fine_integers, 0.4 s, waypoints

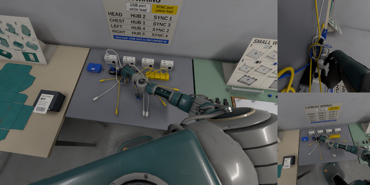R 601 -112 51, 82 -33 -46, 43 89 13, 5, tips 16 32 106, 18 60 109, 7 45 62, -10 43 56, -22 42 51. Base. Head -18 65. Camera 106 -24 742, 40 -13 -91, -31 -95 0
60099,-11205,5103,5379,19810,-1429,500,1647,3247,10647,1796,5982,10860,670,4512,6228,-987,4282,5568,-2180,4200,5086,0,0,0,-3165,11423

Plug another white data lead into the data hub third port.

59871,-11306,4392,5305,19880,-1533,0,1978,4986,9716,2185,4289,9797,670,4514,6220,-1005,4261,5571,-2136,4161,5126,7,6,14,-3161,11422
